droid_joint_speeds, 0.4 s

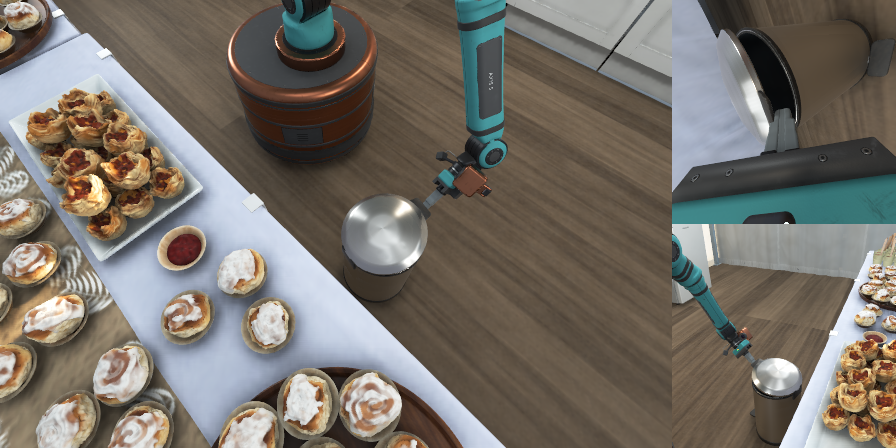R joints 3 48 105 -63 58 58, 790 -210 392, -14 -75 -65, 12 63 -76, 0. Camera 961 -704 1228, -34 29 -90, 70 72 -3

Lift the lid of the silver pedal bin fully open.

[0.13, -0.30, 0.05, 0.04, 0.05, -0.29, 1.00]
